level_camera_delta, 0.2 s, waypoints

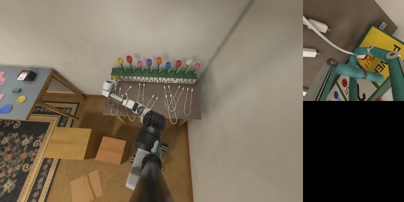R -396 1100 728, 3 77 64, 4 -64 77, 34, tips 0 53 154, 8 4 199, -7 3 197. Base. Head -72 66. Camera 1991, 0 92 40, 100 0 0

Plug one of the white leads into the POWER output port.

R500499498500500500494t500500500i488498496m510496496 B500500500
